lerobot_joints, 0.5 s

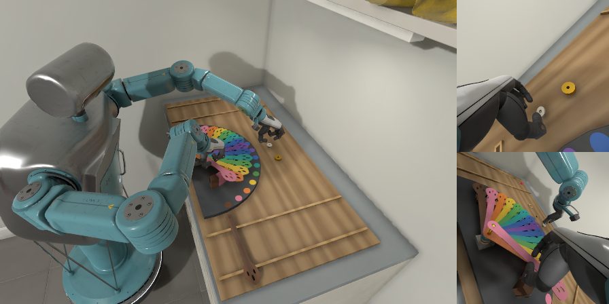R joints 124 26 -94 112 76 -62 51, 528 4 91, 0 -1 -100, 75 66 0, 6, tips 18 31 106, 18 60 108, 6 44 71. L joints 120 19 -111 60 75 -62 64, 762 179 40, 0 0 -100, -96 -26 0, 16, tips 18 -25 106, 17 -69 108, 6 -43 74. Torso joints 125. Base. Camera 539 -632 719, 5 74 -67, 100 -6 1
{"right_j1.pos": 123.5, "right_j2.pos": 26.5, "right_j3.pos": -94.1, "right_j4.pos": 112.0, "right_j5.pos": 75.6, "right_j6.pos": -62.2, "right_j7.pos": 50.8, "right_grip.pos": 7, "right_thumb_x.pos": 17.7, "right_thumb_y.pos": 30.8, "right_thumb_z.pos": 106.3, "right_index_x.pos": 18.0, "right_index_y.pos": 60.5, "right_index_z.pos": 108.3, "right_middle_x.pos": 6.2, "right_middle_y.pos": 43.8, "right_middle_z.pos": 70.5, "left_j1.pos": 119.8, "left_j2.pos": 19.0, "left_j3.pos": -110.5, "left_j4.pos": 60.1, "left_j5.pos": 74.8, "left_j6.pos": -61.5, "left_j7.pos": 63.9, "left_grip.pos": 17, "left_thumb_x.pos": 17.5, "left_thumb_y.pos": -25.0, "left_thumb_z.pos": 106.5, "left_index_x.pos": 17.2, "left_index_y.pos": -68.9, "left_index_z.pos": 107.7, "left_middle_x.pos": 6.4, "left_middle_y.pos": -43.4, "left_middle_z.pos": 74.0, "t1.pos": 124.9, "forward.pos": 0.0, "left.pos": 0.0, "turn_left.pos": 0.0}

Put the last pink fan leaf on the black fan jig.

{"right_j1.pos": 123.0, "right_j2.pos": 26.5, "right_j3.pos": -94.4, "right_j4.pos": 112.2, "right_j5.pos": 74.8, "right_j6.pos": -61.9, "right_j7.pos": 51.2, "right_grip.pos": 5, "right_thumb_x.pos": 17.5, "right_thumb_y.pos": 31.8, "right_thumb_z.pos": 106.0, "right_index_x.pos": 18.2, "right_index_y.pos": 58.6, "right_index_z.pos": 107.7, "right_middle_x.pos": 6.1, "right_middle_y.pos": 43.7, "right_middle_z.pos": 71.1, "left_j1.pos": 119.8, "left_j2.pos": 19.0, "left_j3.pos": -110.5, "left_j4.pos": 60.1, "left_j5.pos": 74.8, "left_j6.pos": -61.5, "left_j7.pos": 63.9, "left_grip.pos": 17, "left_thumb_x.pos": 17.5, "left_thumb_y.pos": -24.9, "left_thumb_z.pos": 106.5, "left_index_x.pos": 17.3, "left_index_y.pos": -68.6, "left_index_z.pos": 107.7, "left_middle_x.pos": 6.3, "left_middle_y.pos": -43.5, "left_middle_z.pos": 74.1, "t1.pos": 124.9, "forward.pos": 0.1, "left.pos": 0.1, "turn_left.pos": 0.0}
